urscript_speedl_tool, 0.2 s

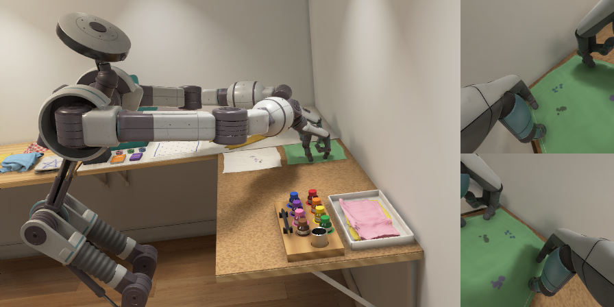R 280 738 1848, 0 100 1, 99 0 12, 24, tips 21 27 153, 22 89 155, 9 55 93. L 287 739 2057, 1 100 0, -99 1 13, 24, tips 21 -27 153, 22 -89 155, 8 -54 93. Base. Camera 759, -4 34 94, 99 13 0

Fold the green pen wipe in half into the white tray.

speedl(in_tool([0.002, 0.001, 0.008, -0.01, 0.01, 0.00]), a=5) # right
rq_move(202) # right
set_thumb([0.002, -0.005, 0.000]) # right
set_index([0.000, 0.000, 0.000]) # right
set_middle([0.000, 0.000, 0.000]) # right
speedl(in_tool([0.000, 0.000, 0.007, 0.00, 0.00, 0.00]), a=5) # left
rq_move(202) # left
set_thumb([0.000, 0.000, 0.000]) # left
set_index([0.000, 0.000, 0.000]) # left
set_middle([0.000, 0.000, 0.000]) # left
set_base([0.000, 0.000, 0.00])
